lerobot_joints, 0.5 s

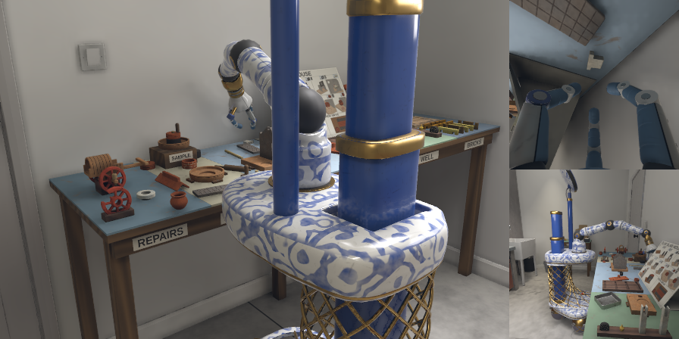R joints 11 65 -21 45 -5 48 -12, 727 -326 85, 25 -48 -84, 96 4 27, 45, tips 0 -31 147, 26 15 147, -27 15 146. Torso joints 435. Base. Camera -728 720 442, 77 -57 -29, -60 -80 -3
{"j1.pos": 11.1, "j2.pos": 65.5, "j3.pos": -21.1, "j4.pos": 44.7, "j5.pos": -5.1, "j6.pos": 47.7, "j7.pos": -11.6, "grip.pos": 32, "thumb_x.pos": 0.0, "thumb_y.pos": -30.6, "thumb_z.pos": 146.7, "index_x.pos": 26.5, "index_y.pos": 15.0, "index_z.pos": 146.6, "middle_x.pos": -27.0, "middle_y.pos": 15.4, "middle_z.pos": 146.4, "t1.pos": 434.8, "forward.pos": 0.0, "left.pos": 0.0, "turn_left.pos": 0.0}

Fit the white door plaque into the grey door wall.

{"j1.pos": 11.6, "j2.pos": 67.0, "j3.pos": -21.0, "j4.pos": 42.3, "j5.pos": -5.1, "j6.pos": 47.7, "j7.pos": -11.8, "grip.pos": 32, "thumb_x.pos": 0.0, "thumb_y.pos": -30.3, "thumb_z.pos": 146.7, "index_x.pos": 27.0, "index_y.pos": 15.4, "index_z.pos": 146.6, "middle_x.pos": -27.3, "middle_y.pos": 15.6, "middle_z.pos": 146.8, "t1.pos": 434.8, "forward.pos": 0.1, "left.pos": 0.0, "turn_left.pos": 0.0}
